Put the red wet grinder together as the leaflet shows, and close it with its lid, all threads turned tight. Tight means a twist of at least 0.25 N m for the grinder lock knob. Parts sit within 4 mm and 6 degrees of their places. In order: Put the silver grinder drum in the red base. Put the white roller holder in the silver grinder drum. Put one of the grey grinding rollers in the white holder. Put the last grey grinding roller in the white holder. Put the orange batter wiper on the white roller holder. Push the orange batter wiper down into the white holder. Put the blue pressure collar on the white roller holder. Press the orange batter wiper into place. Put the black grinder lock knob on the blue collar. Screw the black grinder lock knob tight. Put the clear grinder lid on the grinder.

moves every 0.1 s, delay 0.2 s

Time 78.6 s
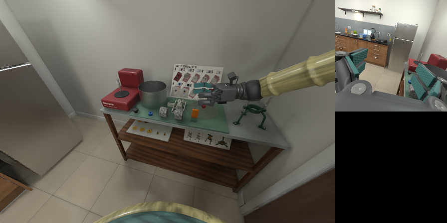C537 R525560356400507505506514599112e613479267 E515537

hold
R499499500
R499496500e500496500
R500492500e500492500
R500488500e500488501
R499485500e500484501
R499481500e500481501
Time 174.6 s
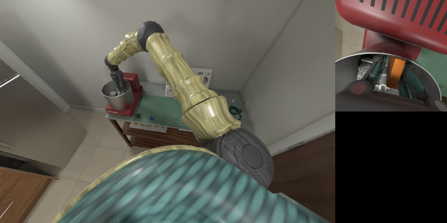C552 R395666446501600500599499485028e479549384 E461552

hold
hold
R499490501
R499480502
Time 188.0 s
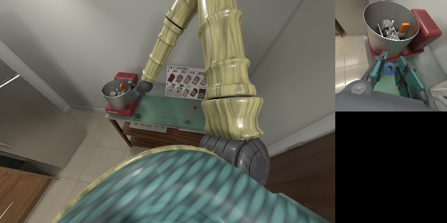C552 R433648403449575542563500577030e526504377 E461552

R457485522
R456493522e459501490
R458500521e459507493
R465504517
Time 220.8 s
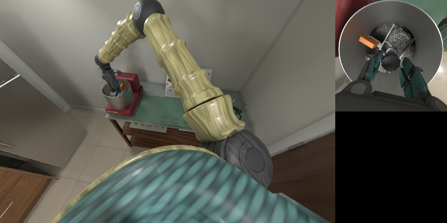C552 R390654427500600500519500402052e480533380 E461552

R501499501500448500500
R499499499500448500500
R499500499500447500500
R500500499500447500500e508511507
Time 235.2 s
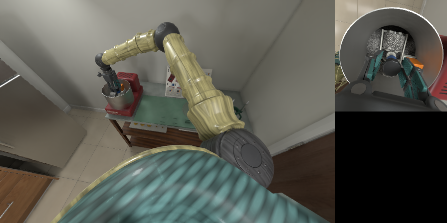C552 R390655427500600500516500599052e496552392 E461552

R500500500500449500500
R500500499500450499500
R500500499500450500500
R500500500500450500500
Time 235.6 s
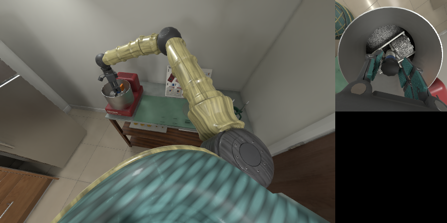C552 R390655427500600500441500581052e498557393 E461552

R501500500500450500500
R499500499500450500500
R499500499501450500500
R499499499501452499500
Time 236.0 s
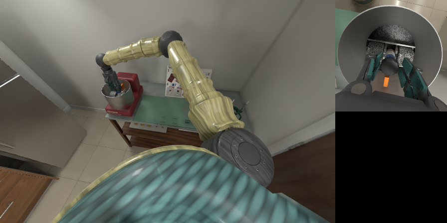C552 R390655427499600500400499508052e500561395 E461552

R500500499500457499500
R500500500500466500500
R500500500500481500500
hold
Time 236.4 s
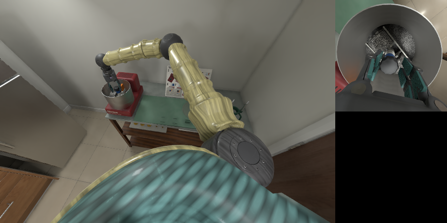C552 R390655427500600500413500451052e501563395 E461552

hold
hold
hold
R500500500500514500460
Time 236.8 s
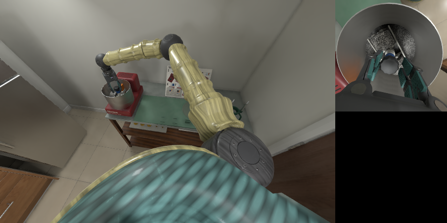C552 R390655427500600500419500442052e501564395 E461552

R500500500500529500460
R500499500500539500460
R497500497500545501460
R497500497500548501500
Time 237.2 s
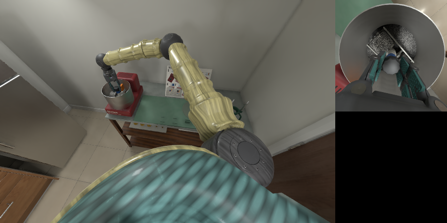C552 R390655428500600500405500468039e501563395 E461552

R497500497500549501500e497489497
R497500497500549501500
R496500497500549501500
R496500497501549501500
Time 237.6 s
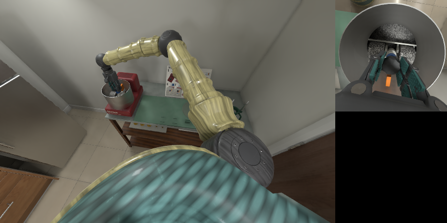C552 R391655428501600500412501547038e499559394 E461552

R496500497501549501500
R495500497501550502500
R495500498501549502500
R495499498501549501500
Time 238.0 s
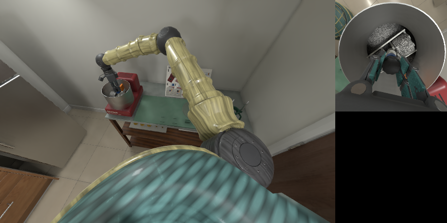C552 R391655428501600500459501591038e497556393 E461552

R495499498501549501500
R494499498502549501500
R494499498502549501500
R494499499502549501500e490486494
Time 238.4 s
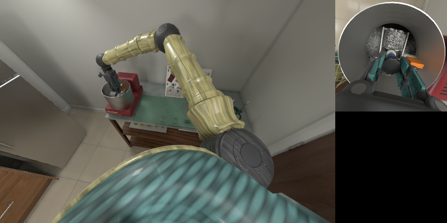C552 R391655427501600499532501595038e496553392 E461552

R495499499502548500500e490486493
R495499499501541500500e491489494
R495499499501532500500
R495499499501524500500
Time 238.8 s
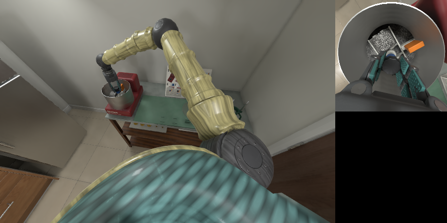C552 R391655428500600499587500549038e493548390 E461552

R495499499501517500500
R495499499501509500500
hold
hold
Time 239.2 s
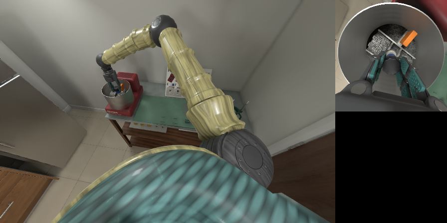C552 R391655427500600499598500520038e492546389 E461552

R495499499501508500500
R495499499501514500500
R495499499500511500500
hold
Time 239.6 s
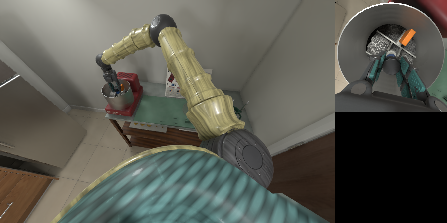C552 R391656428501600500600499509038e491545388 E461552

hold
R499500499500500500500
hold
hold
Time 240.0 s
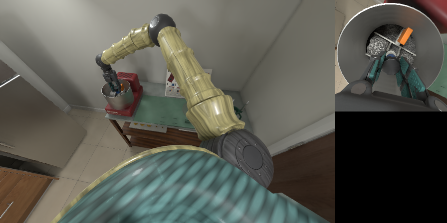C552 R391656427501600499600499506038e491545388 E461552

hold
R498500499500500500518
R497499499
R496498498500501501500
R497498499
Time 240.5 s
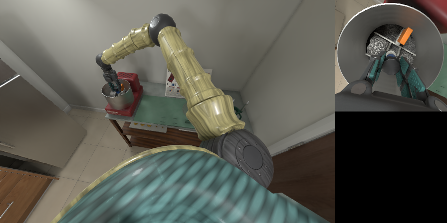C552 R391656428501600499600499506038e491545388 E461552

hold
hold
R500499499
R501489499501500500500
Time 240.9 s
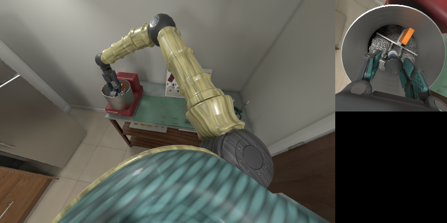C552 R390655427500600499600500505056e491545388 E461552

R504478499
R514473497502500500500
R525475495504499500500
R537482495505499500500
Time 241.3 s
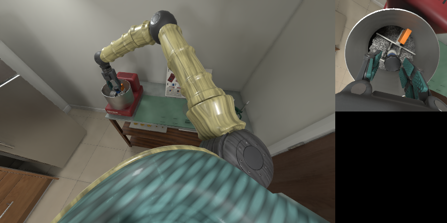C552 R391650427500600500600500505056e493541388 E461552

R547490494505500500500
R551495493505500500500
R552498493506499500500
R552501493506499500500
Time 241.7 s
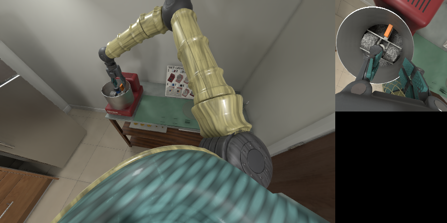C552 R406643425500600508600500506056e508529388 E461552

R551502492505499500500
R551503492505499500500
R551504493506500500500
R551505493506500499500
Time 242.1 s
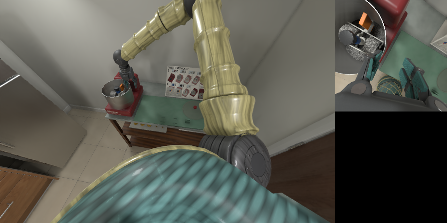C552 R429643422498599517600500508056e527519386 E461552

R551506492506499499500
R551507492506499500500
R552508493506500500500
R552508493506500499500
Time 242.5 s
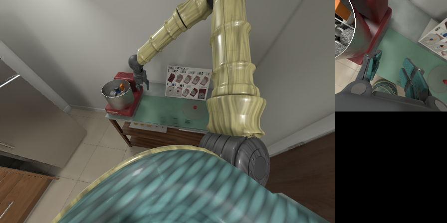C552 R455645418497596527600500509056e549513382 E461552

R551509493506499499500
R550510493506499500500
R551511493506500500500
R552511493506500500500
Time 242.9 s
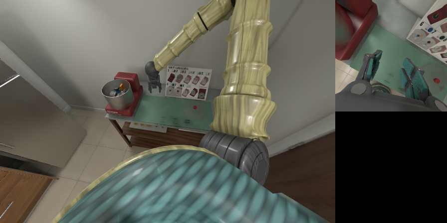C552 R475649415497594535600500510056e563512379 E461552

R551512493506500500500
R550513493506500499500
R550514493506500499500e549518483
R550515493506500500500e548518480
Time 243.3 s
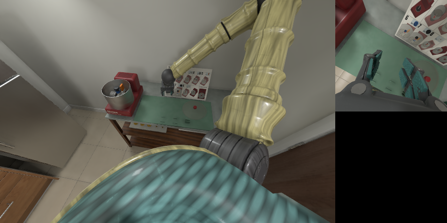C552 R498654412495590543599501511056e586519374 E461552

R550516493507499500500e537510480
R549517493507499500500e517492484
R548518493506500499500e500482490
R547519493506500499500e495484495
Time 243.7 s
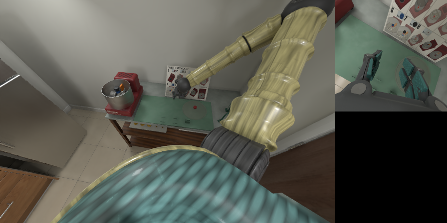C552 R522662409493585552599501512056e607524364 E461552

R546521493506500500500e496492499
R546524493506499500500e497501503
R544527494506499500500e496508507
R536528495505500500500e497514510
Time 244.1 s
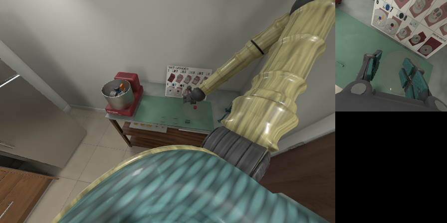C552 R543671406492580560599500513056e607521363 E461552

R527525496505500500500e506521507
R518519496e508520504
R512512497502500500500e504513503
R506507499e497507505
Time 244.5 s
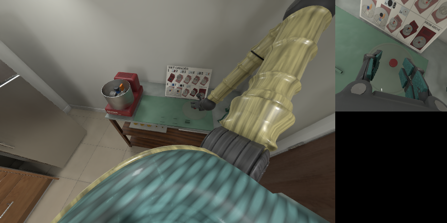C552 R558683403491575565599500513056e609529365 E461552

R503505499501500499500e495504506
R501503499e496502504
R500501499e498501502
Re500499500
